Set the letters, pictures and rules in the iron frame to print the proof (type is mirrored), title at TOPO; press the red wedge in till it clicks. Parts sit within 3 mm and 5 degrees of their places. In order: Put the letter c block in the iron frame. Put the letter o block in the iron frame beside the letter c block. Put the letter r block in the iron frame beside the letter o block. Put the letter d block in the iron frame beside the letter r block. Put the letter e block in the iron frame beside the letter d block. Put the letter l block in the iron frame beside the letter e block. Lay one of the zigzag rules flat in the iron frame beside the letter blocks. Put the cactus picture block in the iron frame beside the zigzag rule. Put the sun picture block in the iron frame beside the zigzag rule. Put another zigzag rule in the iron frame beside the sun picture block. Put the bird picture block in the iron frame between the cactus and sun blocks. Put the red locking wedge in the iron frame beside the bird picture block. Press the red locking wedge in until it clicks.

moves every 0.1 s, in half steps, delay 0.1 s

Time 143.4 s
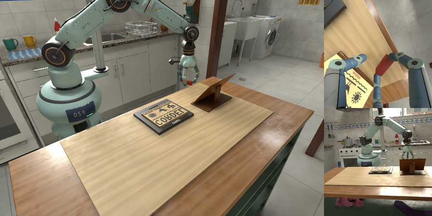C531 R532600485500600500545500589060t500462646i534516646m466516647e456497472

R428500438502596502500
R431500443500594502500
R433500443500594502500
R431500443500596500500
R430500440500596500500
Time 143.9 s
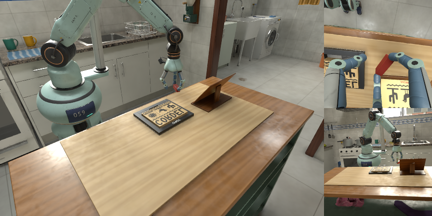C531 R512600468500600500598500520060t500462646i534516646m467516647e443484463

R428498438500594502500
R426500438502590502500
R428502440500578500500
R437504446500564500500
R454510461500542502500
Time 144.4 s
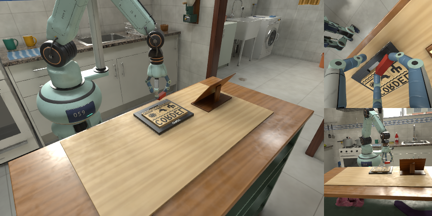C531 R492600451501600500579500439060t500462646i534516646m467516647e431475455

R472518477500520502500
R486518489
R495514495
R500508500
hold
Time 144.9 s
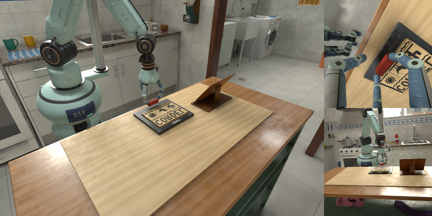C531 R484604445500600501565500424060t500462646i534516646m467516647e429475452

R502500500
hold
hold
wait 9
R501508496500498498500
R501514492
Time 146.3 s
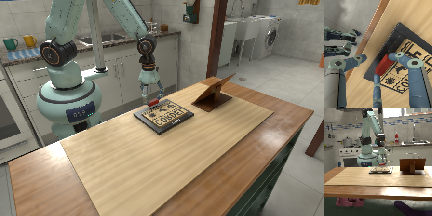C531 R485604445500600500566500425060t500462646i534516646m467516647e429475452

R501516494
R502512498498500502500
R507508497495500505500
R511504494494500509500
R511506496490500512500
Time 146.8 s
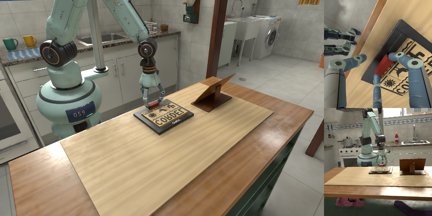C531 R485607444499600499566500425060t500462646i534516646m467516647e432477452

R508506501487500514500
R505504505490500508500
R505504505498500502500
R500506502507500493500
R494510497515500484500
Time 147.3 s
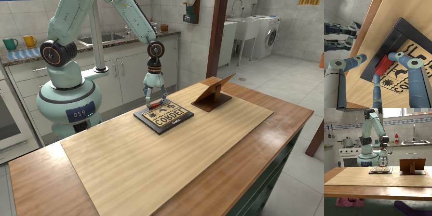C531 R487609444491599492566500425059t500462646i534516646m466516647e437480453

R493510495513500484500
R494508497508500489500
R498504500505500495500
hold
hold
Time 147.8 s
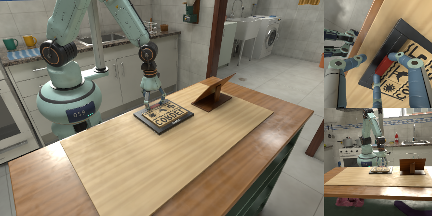C531 R487611444501600501566500425059t500462646i534516646m466516647e434479450

hold
R498500500t500499500i493500499m506500499
Rt500497501i498503500m501503500
Rt500495501i503505500m497506500
Rt500495501i503506500m495506500
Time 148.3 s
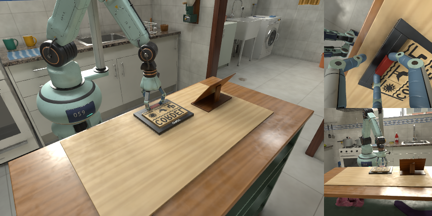C531 R486611443501600501566500425060t500461646i535516646m466516647e434479450

Rt500497500i503505500m495506500
Rm495505500
Rm496505500
Rm496505500
R500492502m496506500
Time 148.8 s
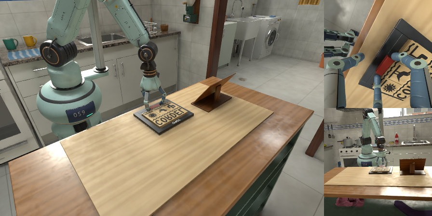C531 R486611444501600501566500425070t500456647i538522646m463520646e434479450

R499478506498502502500
R499478506m497505500
R500488502m500500501
Ri500499500m502497500
hold
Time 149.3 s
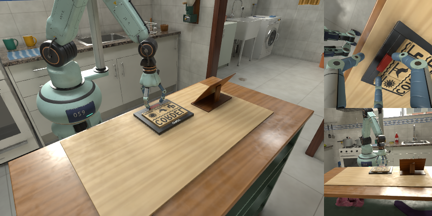C531 R486607444500600500565500424075t500456647i538522646m459525647e432477452

hold
hold
R505500495t500508500i493496500m507496500
R510502490t500512500i489494500m510494500
R508502491t500512500m510494500
R503502496t500512500i489494500m510494500
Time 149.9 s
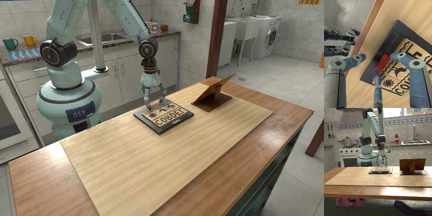C531 R487607443500600500566500424061t500462647i534519647m466520647e432477451

R500504500t500505500i496498500m505497500
R500504500t500505500i496498500m504498500
R500506500t500501500i499500500m501499500
R500508500t500504498i495497498m505497498
R500510500t500501500i498499500m503498500
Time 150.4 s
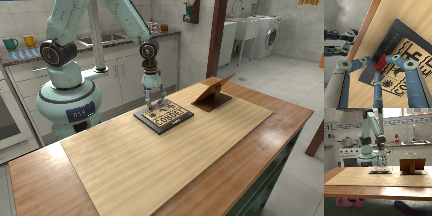C531 R487608443500600500566500424040t500473647i525514647m475515647e433478451

R500512500t500503499i496498499m504498499
R500514502t500503499i496498499m504498499
R498516502
R498518502
R498520502t500501500
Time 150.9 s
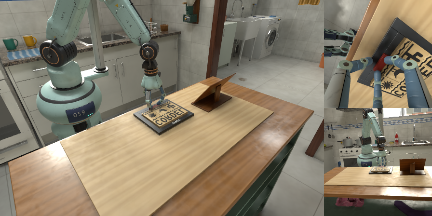C531 R488609443501600500566499425033t500477645i522512645m477512645e434479451

hold
hold
hold
R497498504t500498500i499501501m502500501
R497474504t500491501i506504502m496504502
R499438504t500483502i514508502m488508502
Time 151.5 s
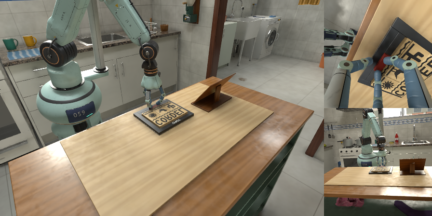C531 R487609443500600500566499425031t500477645i520512645m479512645e434478451

R497410504t500482502i515509502m485509502
R493404507t500488501
R490410510
R492424511
R492438509
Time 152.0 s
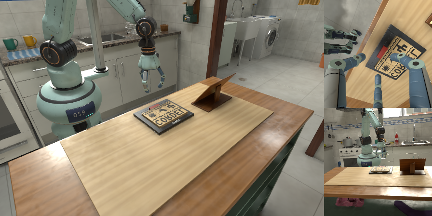C531 R486585445501600500566499425066t500459647i535521647m464521647e420469454

R495456507
R497472506
R500484502
hold
R500500500
